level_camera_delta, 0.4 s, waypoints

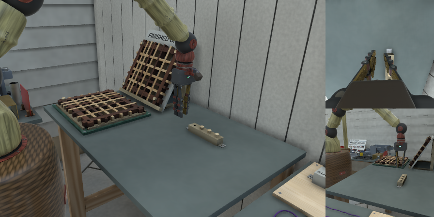R 90 441 1040, 0 100 0, 78 0 62, 26. Base. Camera 1386, 1 39 92, 100 -2 0

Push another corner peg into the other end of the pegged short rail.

R576513470500500499500 B500500500
